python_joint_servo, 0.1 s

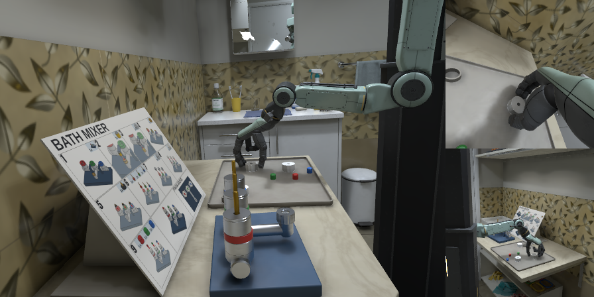R joints 69 -3 100 -11 -61 19, 238 -458 32, 0 0 -100, 7 -100 0, 54, tips 19 20 149, 31 92 150, 8 93 150, -13 49 79. Torso joints 753. Base. Camera 1104 140 337, -75 -62 -23, -63 78 -7
arm.servo_j([1.203, -0.051, 1.737, -0.200, -1.068, 0.339])
arm.gripper.move(0.054)
arm.move_thumb(0.019, 0.020, 0.149)
arm.move_index(0.031, 0.092, 0.150)
arm.move_middle(0.008, 0.093, 0.150)
arm.move_ring(-0.013, 0.049, 0.079)
torso.move(0.753)
base.move(0.000, 0.000, 0.000)

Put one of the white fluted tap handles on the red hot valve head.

arm.servo_j([1.203, -0.054, 1.727, -0.203, -1.054, 0.343])
arm.move_ring(-0.013, 0.049, 0.080)
